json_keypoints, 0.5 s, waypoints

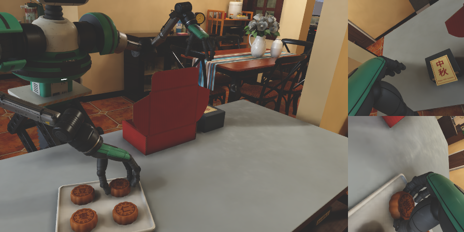R 601 -201 26, 28 -7 -96, 26 96 1, 53, tips 15 14 124, 21 82 126, 4 82 125, -12 77 122, -27 80 109. L 426 448 276, 0 0 -100, -100 0 0, 96, tips 15 12 123, 21 -106 124, 4 -106 125, -13 -107 122, -28 -104 102. Base. Camera 1080 -643 503, -53 76 -38, 80 59 6
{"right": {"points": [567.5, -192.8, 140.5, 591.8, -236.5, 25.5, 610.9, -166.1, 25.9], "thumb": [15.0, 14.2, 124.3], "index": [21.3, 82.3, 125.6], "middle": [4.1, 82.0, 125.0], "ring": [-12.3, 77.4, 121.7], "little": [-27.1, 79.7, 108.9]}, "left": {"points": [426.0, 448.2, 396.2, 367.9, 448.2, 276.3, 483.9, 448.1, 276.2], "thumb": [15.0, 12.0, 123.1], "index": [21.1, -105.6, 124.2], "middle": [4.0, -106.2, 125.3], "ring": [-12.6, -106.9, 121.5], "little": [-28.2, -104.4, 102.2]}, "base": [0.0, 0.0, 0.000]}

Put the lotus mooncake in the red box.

{"right": {"points": [524.7, -169.4, 202.2, 554.5, -205.1, 88.0, 568.1, -150.4, 88.4], "thumb": [16.0, 25.2, 123.3], "index": [21.2, 73.9, 125.1], "middle": [4.1, 78.0, 124.7], "ring": [-12.4, 75.7, 121.7], "little": [-27.1, 78.2, 108.8]}, "left": {"points": [425.8, 448.3, 396.3, 367.6, 448.2, 276.4, 483.6, 448.2, 276.3]}}
